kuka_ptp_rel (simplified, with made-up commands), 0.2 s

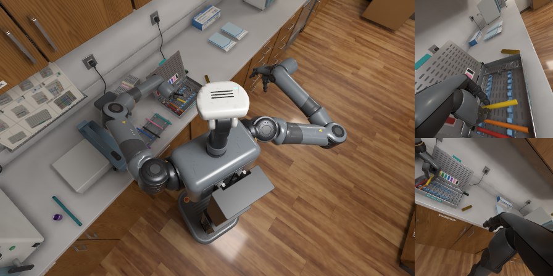R joints -62 62 61 136 83 -60 8, 345 -496 247, 0 0 -100, 100 0 0, 96, tips 17 -13 122, 29 106 123, 6 107 125, -18 107 121. L joints 89 28 -99 71 -104 34 -139, 599 -94 83, -1 0 -100, -84 54 1, 0, tips 17 -35 123, 24 -56 125, 6 -45 63, -14 -43 56. Torso joints 757. Base. Camera -150 187 1121, 36 -26 -90, -52 -85 4

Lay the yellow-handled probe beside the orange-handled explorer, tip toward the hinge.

R: PTP_REL {A1 0.00, A2 -0.05, A3 0.00, A4 -0.03, A5 0.04, A6 0.01, A7 -0.08}
L: PTP_REL {A1 -5.27, A2 -0.17, A3 1.83, A4 -3.22, A5 7.27, A6 -5.53, A7 -18.62}
